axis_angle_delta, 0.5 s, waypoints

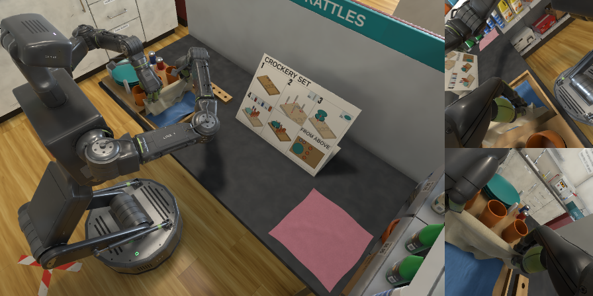R 518 85 903, 11 8 -99, -1 100 8, 0, tips 15 35 125, 25 50 126, 6 49 126, -10 43 56, -22 41 51. L 332 79 897, -4 9 -100, -2 100 9, 0, tips 14 -38 126, 25 -49 125, 7 -51 126, -10 -43 56, -22 -42 51. Base. Camera 18 -760 1753, 37 44 -82, 76 -65 0

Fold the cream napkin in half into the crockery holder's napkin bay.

right position: 0.0 -1.9 -1.8; rotation: 0.86 0.03 -0.50 3.9; thumb: 0.1 1.4 -0.5; index: -0.3 -0.8 -0.3; middle: 0.0 -0.7 -0.4; ring: 0.0 0.0 0.0; little: 0.0 0.0 0.0
left position: 0.1 -1.3 -1.3; rotation: 0.88 0.09 -0.47 3.8; gripper: 0.0; thumb: 0.2 -1.5 -0.5; index: -0.3 0.7 -0.3; middle: -0.1 0.6 -0.3; ring: 0.0 0.0 0.0; little: 0.0 0.0 0.0
base: 0.0 0.0 0.0
